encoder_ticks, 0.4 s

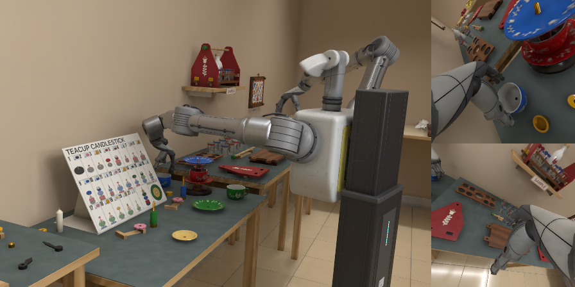R joints 7 145 -32 108 -22 29 156, 502 -487 331, 0 0 -100, 100 0 0, 104, tips 9 -10 133, 25 112 135, 7 113 135, -11 113 131. L joints 89 24 -86 44 123 -58 -62, 810 43 71, 13 11 -98, -5 99 10, 94, tips 10 4 134, 25 -107 136, 7 -106 135, -11 -43 72. Torso joints 559. Base. Camera -585 1363 570, 63 -76 -19, -76 -65 5
2131,3693,1689,3272,1801,2377,3819,104,9,-10,133,25,112,135,7,113,135,-11,113,131,3057,2323,1074,2553,3444,1392,1343,94,10,4,134,25,-107,136,7,-106,135,-11,-43,72,559,0,0,2048

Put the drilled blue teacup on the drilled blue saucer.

2133,3695,1690,3269,1803,2382,3819,104,9,-10,133,25,112,135,7,113,135,-11,113,131,3054,2309,1046,2531,3475,1406,1319,80,11,-4,134,25,-100,136,7,-99,135,-11,-43,72,556,0,0,2048
